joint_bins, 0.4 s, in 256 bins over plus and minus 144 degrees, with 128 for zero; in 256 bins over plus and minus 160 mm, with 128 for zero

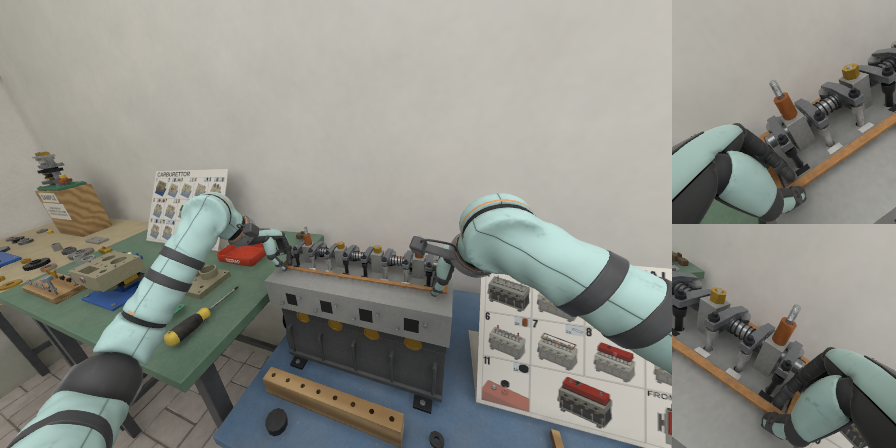R joints 96 28 -48 82 81 -100 101, 637 58 963, 0 31 -95, 100 2 0, 3, tips 13 28 104, 14 50 104, 5 38 52. L joints 58 62 2 84 101 -107 55, 630 382 965, 1 -31 -95, -100 -2 0, 2, tips 14 -30 104, 14 -52 105, 5 -38 53. Torso joints 135. Base. Head 25 9. Camera 233 41 1275, 82 41 -40, 40 -91 -11

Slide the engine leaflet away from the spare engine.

130 130 130 129 133 125 129 19 128 126 129 128 129 128 128 128 132 131 131 127 125 132 125 128 19 128 131 128 127 127 129 128 129 131 128 128 128 128 128 128
